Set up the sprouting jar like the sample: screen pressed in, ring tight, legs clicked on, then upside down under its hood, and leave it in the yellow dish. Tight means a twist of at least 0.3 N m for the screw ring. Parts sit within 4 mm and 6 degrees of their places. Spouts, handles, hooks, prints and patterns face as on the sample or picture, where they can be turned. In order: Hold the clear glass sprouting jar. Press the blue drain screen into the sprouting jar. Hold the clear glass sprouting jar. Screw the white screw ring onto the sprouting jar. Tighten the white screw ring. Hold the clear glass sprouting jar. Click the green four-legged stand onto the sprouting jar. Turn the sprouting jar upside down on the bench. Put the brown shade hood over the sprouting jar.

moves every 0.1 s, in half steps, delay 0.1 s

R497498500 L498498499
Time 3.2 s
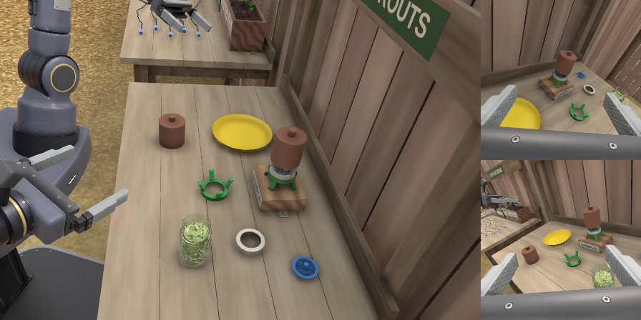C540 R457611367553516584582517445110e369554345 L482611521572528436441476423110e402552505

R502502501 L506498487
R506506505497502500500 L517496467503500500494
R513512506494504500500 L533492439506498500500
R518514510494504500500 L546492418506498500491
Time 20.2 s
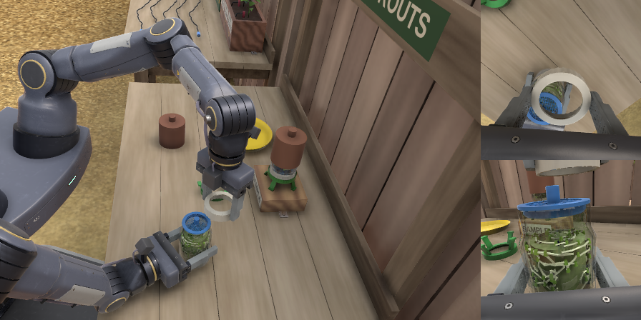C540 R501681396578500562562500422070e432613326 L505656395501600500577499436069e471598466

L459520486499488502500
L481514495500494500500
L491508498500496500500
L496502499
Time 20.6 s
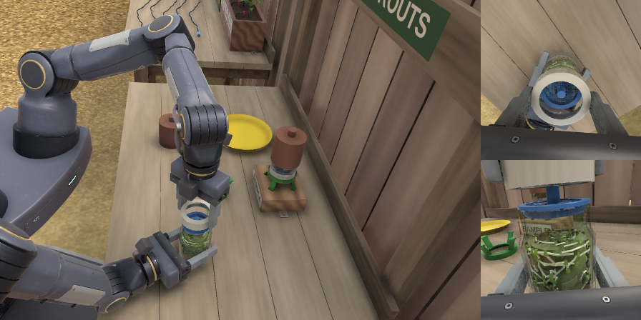C540 R501681396578500562562500422070e432613326 L496659391500600500584500445069e471597465

hold
hold
L499506502
L497516500
L497520500
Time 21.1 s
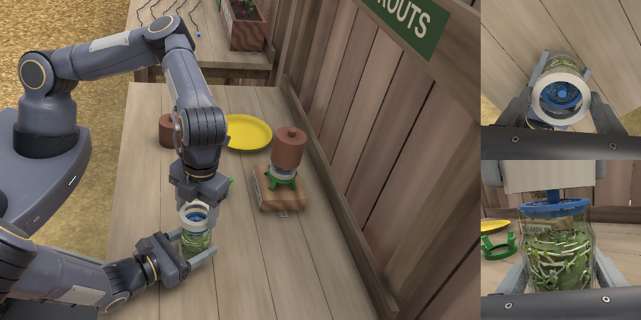C540 R501681396578500562562500422070e432613326 L495660391500600500584500446069e471597465

L500520500
L500520500
L499528502
L499528502
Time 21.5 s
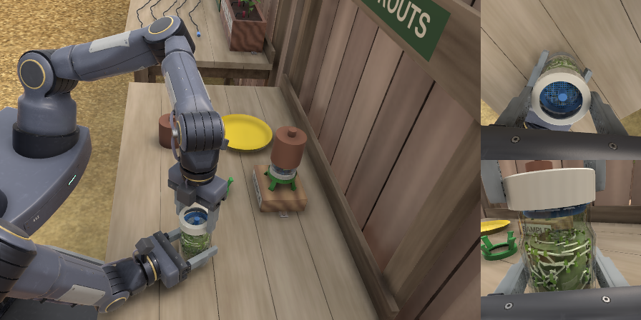C540 R501681396578500562562500422070e432614326 L495663391502600500584498446069e471598465

hold
hold
hold
L496502502500546500500
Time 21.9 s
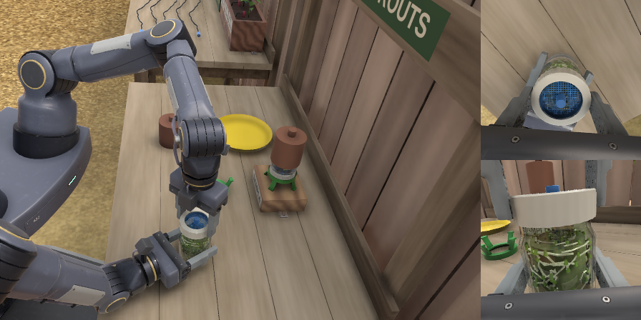C540 R501681396578500563563500422070e432613326 L495666391500600500584500446069e472599465

L496502502500592500500
L496502502500610500500e512526505
L497502500500614500500
L497502500499614502500
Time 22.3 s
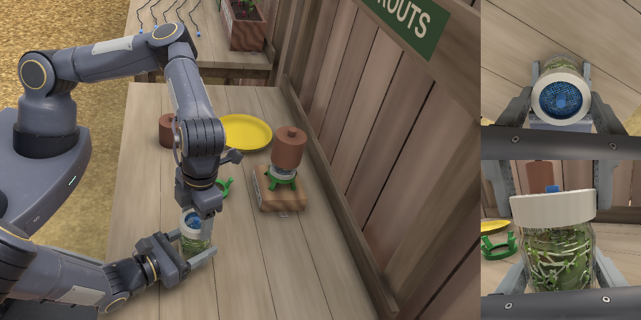C540 R501681396578500562562500422070e432613326 L495666391500600500538500407069e473603466

L497502500499612502500
L497500500500614500500
L497500500500614500500
L496502499499616502500
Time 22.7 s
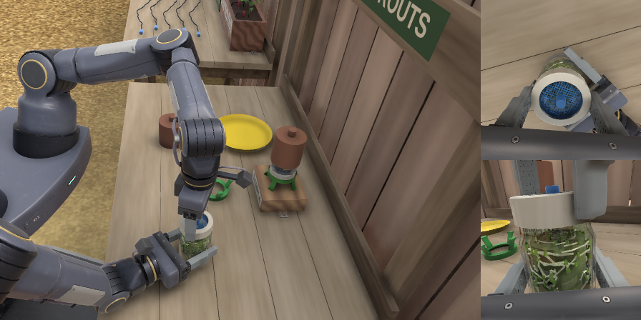C540 R501681396578500562562500422070e432613326 L495666391500600500458501409069e474605466

L496502499499612502500e507524501
L496502499499614502500
L496502499499614502500
L496502499499614502500
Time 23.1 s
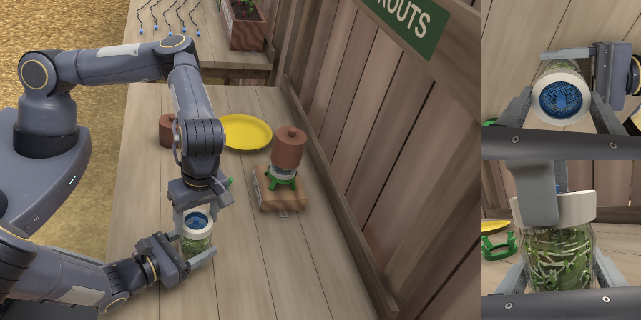C540 R501681396578500562562500422070e432613326 L495666391500600500405500467069e475609467

L496502499500614500500
L496502499500612500500
L496502499502614501500e504522498
L496502499500614503500
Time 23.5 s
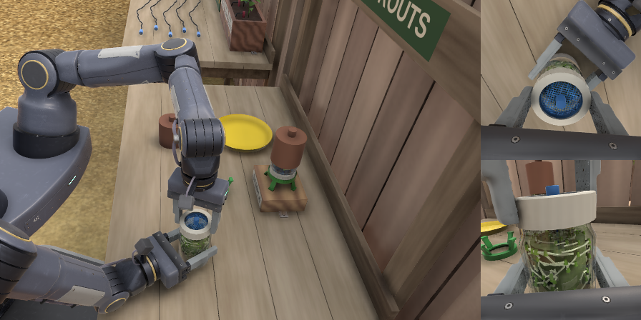C540 R501681396578500562562500422070e432614326 L496666391501600500411501546069e476611467

L494502500500614503500
L494502500500614500500
L494502500500614500510
L494502500502616501507
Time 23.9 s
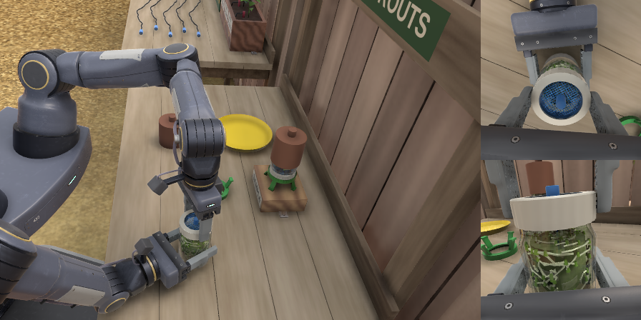C540 R501681396578500562562500422070e432614326 L496666391501600500472500596069e476613467

L494502500502606501511e503516497
L494502500502568501500
L496502502500528500500
hold
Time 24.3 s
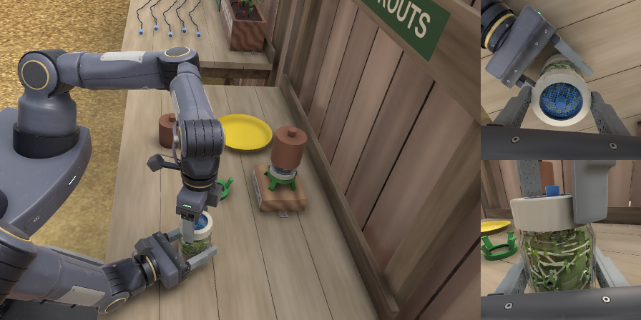C540 R501681396578500562562500422070e432613326 L495667391500600500531500595076e477615466

L499498502500494500500
L499496502500458500500
L499496502500420500500
L499496502500402500500
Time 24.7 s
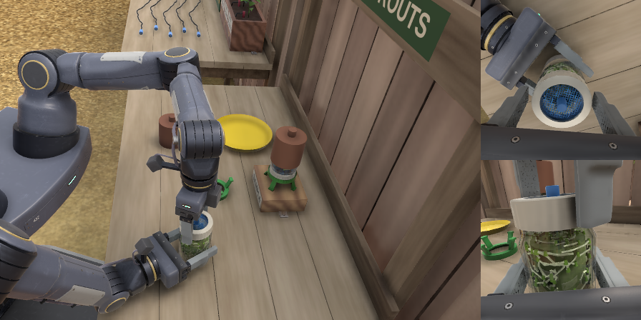C540 R501681396578500562562500422070e432613326 L495666391500600500514500599080e477614467

L499498502500398500500
L499498502500398500500e499498502
L497498500500398500500
L497498500500398500500
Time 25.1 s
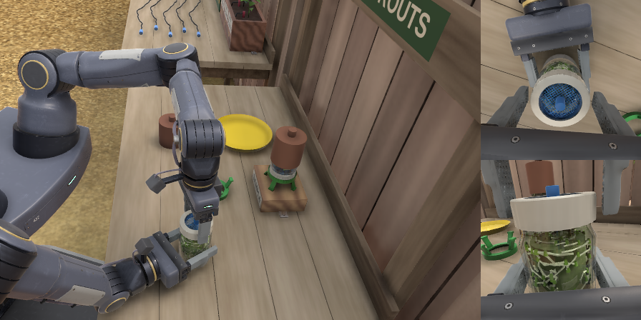C540 R501681396578500562562500422070e432613326 L495666391500600500452500588080e476613466

L499498502498396499500
L499498502498400499500
L499498502500398500500e498496499
L497498500500398500500
